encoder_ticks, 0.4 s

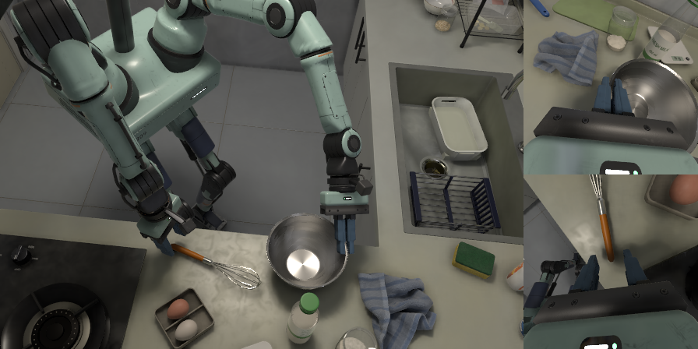R joints -10 21 -27 128 -10 11 156, 299 -262 46, 17 4 -98, 27 -96 0, 45. L joints -10 59 -3 70 82 20 63, 606 -39 85, 58 -60 -55, -70 -72 5, 9. Torso joints 277. Camera 720 -506 985, -34 45 -82, 76 65 4
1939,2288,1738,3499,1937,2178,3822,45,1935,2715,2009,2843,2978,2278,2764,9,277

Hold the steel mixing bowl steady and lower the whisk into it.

1857,2328,1709,3357,2001,2307,3817,50,1936,2717,2013,2841,2984,2271,2754,0,276
